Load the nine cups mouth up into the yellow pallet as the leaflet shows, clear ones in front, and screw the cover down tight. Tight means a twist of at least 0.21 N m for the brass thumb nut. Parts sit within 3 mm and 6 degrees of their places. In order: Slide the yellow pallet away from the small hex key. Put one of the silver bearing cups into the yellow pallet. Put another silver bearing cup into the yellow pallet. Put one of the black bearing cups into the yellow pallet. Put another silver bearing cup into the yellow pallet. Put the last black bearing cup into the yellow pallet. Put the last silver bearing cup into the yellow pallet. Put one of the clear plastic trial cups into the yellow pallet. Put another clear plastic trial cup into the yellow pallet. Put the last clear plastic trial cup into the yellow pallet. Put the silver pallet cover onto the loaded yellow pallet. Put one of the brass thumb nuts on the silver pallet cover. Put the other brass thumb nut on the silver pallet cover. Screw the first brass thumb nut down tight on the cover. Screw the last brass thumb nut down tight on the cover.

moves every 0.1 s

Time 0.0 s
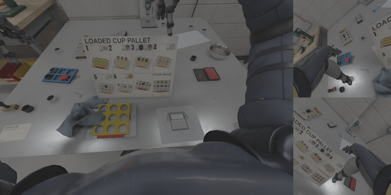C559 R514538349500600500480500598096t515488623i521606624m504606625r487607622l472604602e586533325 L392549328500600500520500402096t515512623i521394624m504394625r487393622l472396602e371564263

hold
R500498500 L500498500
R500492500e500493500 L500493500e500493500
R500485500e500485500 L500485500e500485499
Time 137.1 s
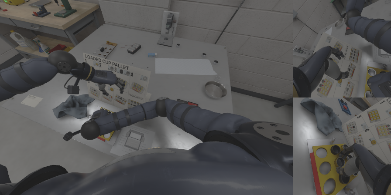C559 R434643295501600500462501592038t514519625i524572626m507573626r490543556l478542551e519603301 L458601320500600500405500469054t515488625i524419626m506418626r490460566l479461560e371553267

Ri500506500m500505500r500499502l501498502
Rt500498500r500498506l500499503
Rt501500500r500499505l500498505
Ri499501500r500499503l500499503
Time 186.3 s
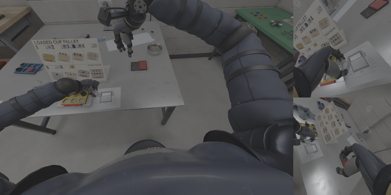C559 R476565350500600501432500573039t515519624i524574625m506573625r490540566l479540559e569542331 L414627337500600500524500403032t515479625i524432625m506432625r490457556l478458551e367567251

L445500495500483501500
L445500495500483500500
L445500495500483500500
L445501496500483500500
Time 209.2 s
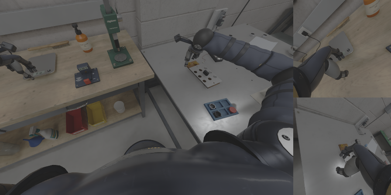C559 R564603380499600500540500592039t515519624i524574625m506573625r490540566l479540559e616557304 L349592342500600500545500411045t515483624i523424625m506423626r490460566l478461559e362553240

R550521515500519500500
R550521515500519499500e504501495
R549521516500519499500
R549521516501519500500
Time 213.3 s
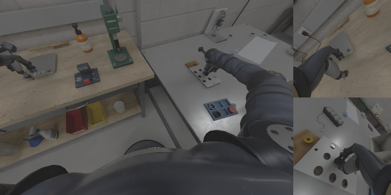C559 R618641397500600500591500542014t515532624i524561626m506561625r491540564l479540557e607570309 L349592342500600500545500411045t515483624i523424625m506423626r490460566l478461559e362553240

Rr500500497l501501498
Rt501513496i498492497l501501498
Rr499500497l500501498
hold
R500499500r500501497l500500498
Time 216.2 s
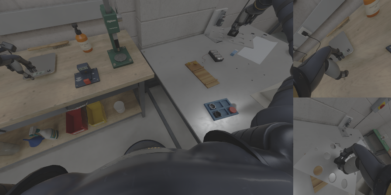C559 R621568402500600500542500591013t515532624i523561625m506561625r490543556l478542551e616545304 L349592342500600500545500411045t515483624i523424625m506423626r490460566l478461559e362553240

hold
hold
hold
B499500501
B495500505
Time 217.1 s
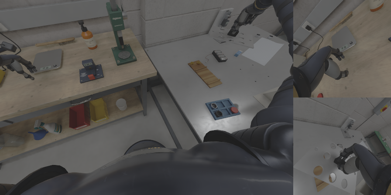C559 R620568402500600500542500591013t515532624i523561625m506561625r490543556l478542551e616544303 L349592341500600500545500411045t515483624i523424625m506423626r490460566l478461559e362553236

B465499536
L499499498 B460499540
R500497499 L499499497 B455498547
B451498552
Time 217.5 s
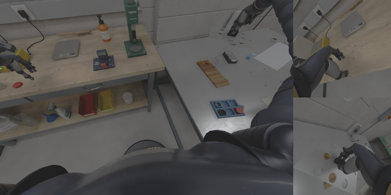C559 R620568402500600500542500591013t515532624i523561625m506561625r490543556l478542551e616544303 L349592341500600500545500411045t515483624i523424625m506423626r490460566l478461559e362553239

B447497556
B442497560
B438496564
L501498497 B435496566
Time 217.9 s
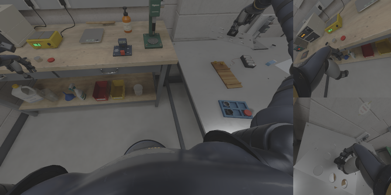C559 R620568403500600500542500591013t515532624i523561625m506561625r490543556l478542551e616544303 L349592341500600500545500411045t515483624i523424625m506423626r490460566l478461559e362553239

R500498498 B433496569
B430495571
B428495575
R499498499 B427495576
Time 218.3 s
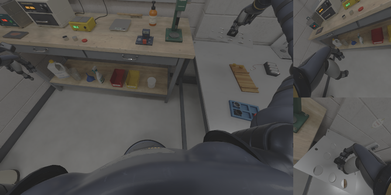C559 R620568403500600500542500591013t515532624i523561625m506561625r490543556l478542551e616544304 L349592341500600500545500411045t515483624i523424625m506423626r490460566l478461559e362553239

R500497498 L500499498 B426494576
B425494577
R501498499500499500500 B425494576
B426494575
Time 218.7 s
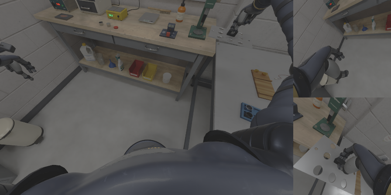C559 R620568403500600500542500591013t515532624i523561625m506561625r490543556l478542551e615544303 L348592341500600500545500411045t515483624i523424625m506423626r490460566l478461559e363553231

B426494575
B428495573
B430495571
B432495570
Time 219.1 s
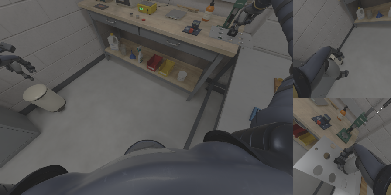C559 R620568403500600500542500591013t515532624i523561625m506561625r490543556l478542551e616544304 L349592341500600500545500411045t515483624i523424625m506423626r490460566l478461559e362553239

Rt501512496 B435495567
B438496563
L501500501 B442496559
B446496555
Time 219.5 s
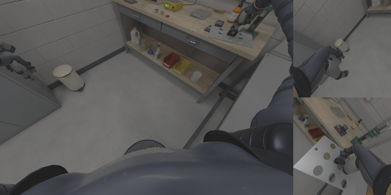C559 R620568403500600500542500591014t515532624i523560625m506560625r490543556l478542551e616544304 L349592341500600500545500411045t515483624i523424625m506423626r490460566l478461559e362553239

B450497551
R500499500 L500500501 B454497544
B459498540
R501499500 B465498534
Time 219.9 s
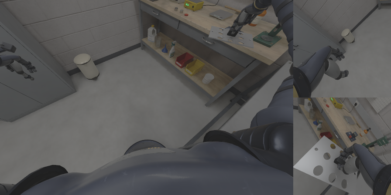C559 R620568403500600500542500591014t515532624i523560625m506560625r490543556l478542551e616545304 L349592341500600500545500411045t515483624i523424625m506423626r490460566l478461559e362553235

B471498527
B476499521
R500499501500501500500 L500501502 B481499514
R502499499 L502500502 B487499510
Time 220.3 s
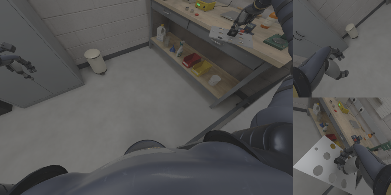C559 R620568403500600500542500591014t515532624i523560625m506560625r490543556l478542551e616545304 L349592341500600500545500411045t515483624i523424625m506423626r490460566l478461559e362553240

B494499505
B496499498
B491499489
B481500475
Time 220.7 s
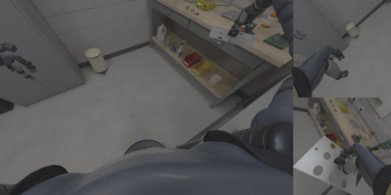C559 R620569402500600500542500591014t515532624i523560625m506560625r490543556l478542551e617544302 L349592341500600500545499411045t515483624i523424625m506423626r490460566l478461559e362553238

R502496495 B470500456
R505495492 L502496496 B461502440
L503496498 B454503427
R503498497 B449504420
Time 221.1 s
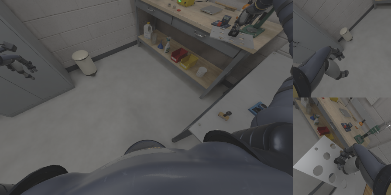C559 R621568402500600500543500590014t515532624i523560625m506560625r490543556l478542551e617545303 L349592342500600500545500411045t515483624i523424625m506423626r490460566l478461559e362553240

Rt500513496 L500500500 B446505418
R498496498 B444505417
B445505420
B449505427
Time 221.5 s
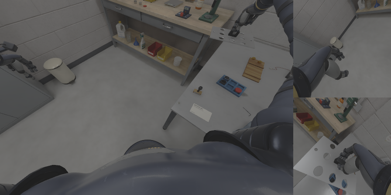C559 R621568402500600500542500591013t515532624i523560625m506560625r490543556l478542551e619545297 L349592342500600500545500411045t515483624i523424625m506423626r490460566l478461559e363553241

B454504435
B461504447
R496498502 L497502500 B471503460
R497498501 B481502475
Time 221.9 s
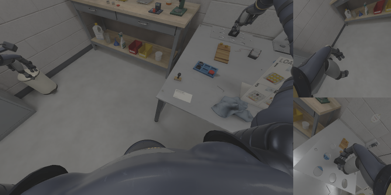C559 R621568402500600500542500591013t514532624i523560625m506560625r490543556l478542551e618545301 L349592342500600500545500411045t515483624i523424625m506423626r490460566l478461559e362553241

R495499503 L497502500 B491502491
R495500504 L497502500 B498502495
L497502500 B502502487
B503502473
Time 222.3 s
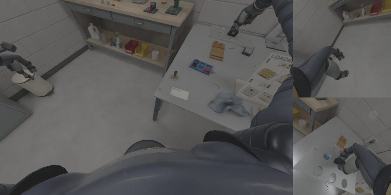C559 R620568403500600500542500591013t514532624i523560625m506561625r490543556l478542551e617545304 L349592342500600500545500411045t515483624i523424625m506423626r490460566l478461559e362553239

R504498497 L502499500 B503502460
B504502450
R503498498 L502498500 B505502442
L500500501 B506501434
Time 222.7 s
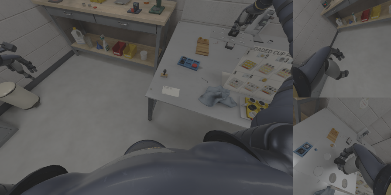C559 R621568402500600500542500591013t514532624i523560625m506560625r490543556l478542551e616545304 L349592342500600500545500411045t515483624i523424625m506423626r490460566l478461559e362553240

B506501428
R501499499 B506501423
B506501419
L501499499 B507501417
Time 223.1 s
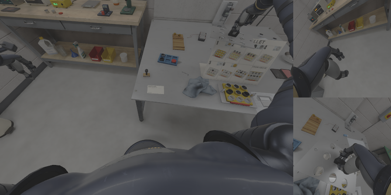C559 R621568402500600500542500591013t514532624i523560625m506560625r490543556l478542551e617545303 L349592342500600500545500411045t515483624i523424625m506423626r490460566l478461559e362553240

R499497498 B507501418
R498497499 B507501420
Rt502512496i499493498m500493496 B507501424
B506501430
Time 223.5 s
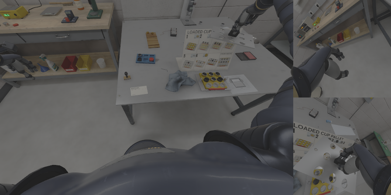C559 R621568402500600500542500591013t514532624i523560625m506560625r490543556l478542551e617545303 L349592342500600500545500411045t515483624i523424625m506423626r490460566l478461559e362553240

B506502437
R499498499 B505502446
L498500498 B504502456
R497498500 B503502467
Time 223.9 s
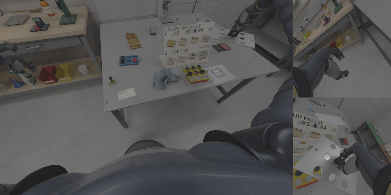C559 R621568402500600500542500591014t515531624i523560625m506560624r490543556l478542551e617545303 L349592342500600500545500411045t515483624i523424625m506423626r490460566l478461559e362553240

B503502480
R498497500 L498500498
R497497501 L498500498
L498500498
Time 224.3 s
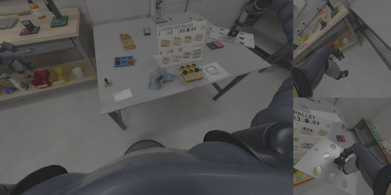C559 R620568402500600500542500591014t515531624i523560625m506560624r490543556l478542551e616545303 L349592342500600500545500411045t515483624i523424625m506423626r490460566l478461559e362553240

hold
hold
hold
hold
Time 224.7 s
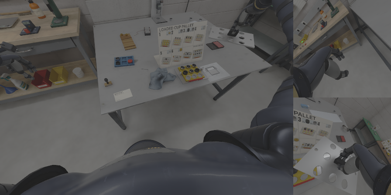C559 R620568402500600500542500591014t515531624i523560625m506560624r490543556l478542551e616545304 L349592342500600500545500411045t515483624i523424625m506423626r490460566l478461559e362553240

hold
hold
hold
R496503500500498500500 B500500500
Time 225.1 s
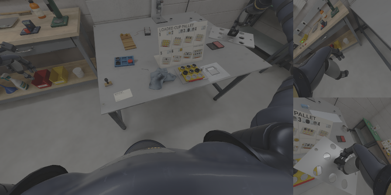C559 R620568402500600500542500591014t515531624i523560625m506560624r490543556l478542551e616545304 L349592342500600500545500411045t515483624i523424625m506423626r490460566l478461559e362553240

R492510500500495500500
R486521501500491500500t500513497m500495498
R482531501500488500500
R478538500500485500500
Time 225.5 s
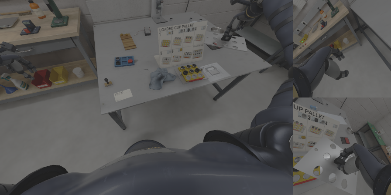C559 R615577403500600500531500595014t515532624i523560625m506560625r490543556l478542551e618548302 L349592342500600500545500411045t515483624i523424625m506423626r490460566l478461559e362553240

R476542500500483500500
R475543500500482500500
R475543501500483500500
R475543501500483501500
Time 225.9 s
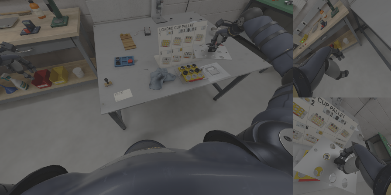C559 R605596403501600500506500600014t514532624i523560625m506561625r490543556l478542551e618555301 L349592342500600500545500411045t515483624i523424625m506423626r490460566l478461559e362553240

R476544501501483501500e497513502
R478545500501485500500e496512503
R480544500500486500500
R483542500500488500500t502513496m500494497
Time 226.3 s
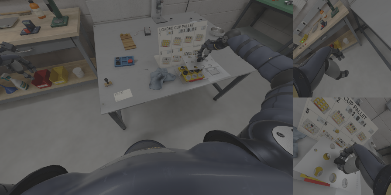C559 R595616404500600500483500598014t514532624i523560625m506561625r490543556l478542551e616561302 L349592342500600500545500411045t515483624i523424625m506423626r490460566l478461559e362553240

R487537500500491500500
R492527500500494500500
R496516500
R498507499
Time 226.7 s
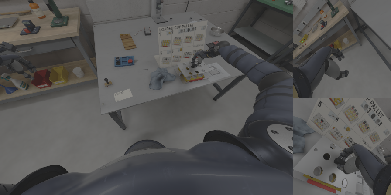C559 R591629404500600499473501596014t515532624i523560625m506561625r490543556l478542551e613566304 L349592342500600500545500411045t515483624i523424625m506423626r490460566l478461559e362553239

hold
hold
hold
hold
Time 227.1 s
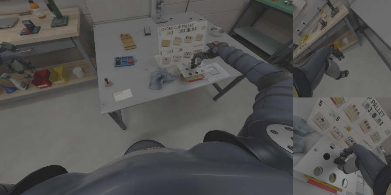C559 R591630404500600500473500596014t515532624i523560625m506560625r490543556l478542551e613567304 L349592342500600500545500411045t515483624i523424625m506423626r490460566l478461559e362553240

hold
R500499500
hold
R500500499500501500500
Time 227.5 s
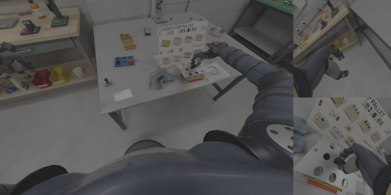C559 R591630404500600500473500596014t515532624i523560625m506560625r490543556l478542551e613567304 L349592342500600500545500411045t515483624i523424625m506423626r490460566l478461559e362553240

R500501499
R500501499500501500500
R500500499
hold
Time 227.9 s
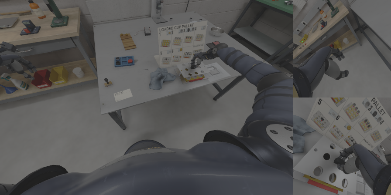C559 R591631404500600500475500597014t515532624i523560625m506561625r490543556l478542551e613567304 L349592342500600500545500411045t515483624i523424625m506423626r490460566l478461559e362553240

hold
hold
hold
hold
R500498500
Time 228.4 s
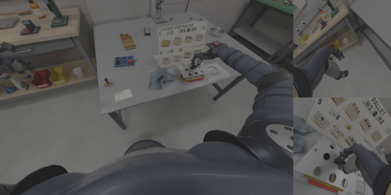C559 R591631404500600500475500597014t515532624i523560625m506560625r490543556l478542551e613567304 L349592342500600500545500411045t515483624i523424625m506423626r490460566l478461559e362553240

hold
hold
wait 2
R499500500t503514496
hold
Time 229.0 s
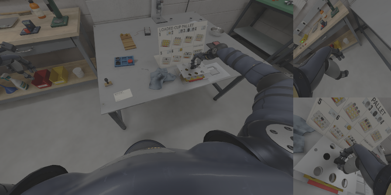C559 R591632404500600500475500597014t515532624i523560625m506560625r490543556l478542551e613567304 L349592342500600500545500411045t515483624i523424625m506423626r490460566l478461559e362553240

R500501499
R500501499501501500500
R500501499
R499501500500500500500
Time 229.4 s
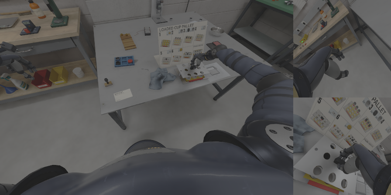C559 R591633404500600500476500597013t516532624i524560626m506560625r490543556l478542551e613568304 L349592342500600500545500411045t515483624i523424625m506423626r490460566l478461559e362553240

R499501500
R500502500
R501503500
R501505499
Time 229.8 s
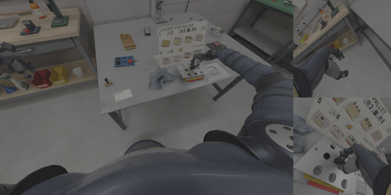C559 R591633404500600500475500597013t516532624i524560626m506560624r490543556l478542551e613568305 L349592342500600500545500411045t515483624i523424625m506423626r490460566l478461559e362553240

R500506498
R500508499t501513496m499495499
R500509499
R500499500
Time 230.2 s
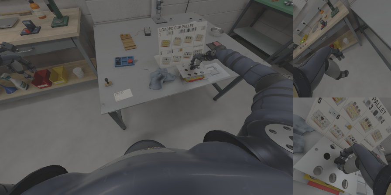C559 R591633404500600501475499597013t515532624i523560625m505560625r490543556l478542551e613568305 L349592342500600500545500411045t515483624i523424625m506423626r490460566l478461559e362553240

hold
R501500500500500500500
hold
hold
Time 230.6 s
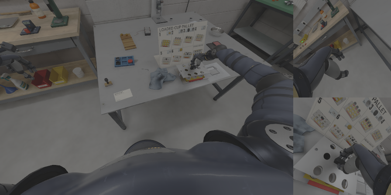C559 R591633404500600500475500597013t515532624i523560626m505560625r490543556l478542551e613568305 L349592342500600500545500411045t515483624i523424625m506423626r490460566l478461559e362553240

R500500500
hold
hold
R500499499500499500500
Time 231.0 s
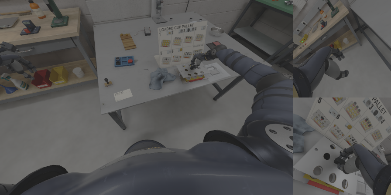C559 R591633404500600500475500597013t515532624i523560626m505560625r490543556l478542551e613568304 L349592342500600500545500411045t515483624i523424625m506423626r490460566l478461559e362553240

R500498499
R500498499500498500500
R500497500
R500495500500499500500t500513496
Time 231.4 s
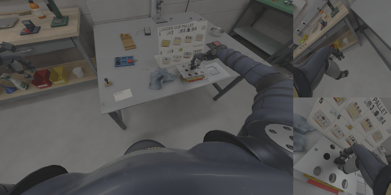C559 R591633404500600500473500596014t515532624i523560626m505561625r490543556l478542551e613568304 L349592342500600500545500411045t515483624i523424625m506423626r490460566l478461559e362553240

R499495500500499500500
hold
hold
hold
